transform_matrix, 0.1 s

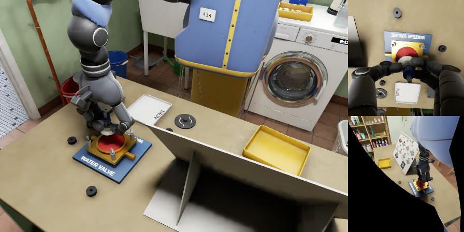R 724 -155 102, -1 0 -100, -12 -99 0, 15, tips 0 -19 158, 15 18 160, -15 19 159. Camera 1090 161 552, -71 -25 -66, -36 93 3
matrix: 0.993 -0.121 -0.007 0.724 -0.121 -0.993 -0.003 -0.155 -0.007 0.003 -1.000 0.102; gripper: 0.015; thumb: 0.000 -0.019 0.158; index: 0.015 0.018 0.160; middle: -0.015 0.019 0.159

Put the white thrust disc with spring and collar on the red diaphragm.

matrix: 0.993 -0.121 -0.007 0.724 -0.121 -0.993 -0.002 -0.155 -0.007 0.003 -1.000 0.098; gripper: 0.000; thumb: 0.000 -0.014 0.156; index: 0.015 0.013 0.157; middle: -0.015 0.015 0.158
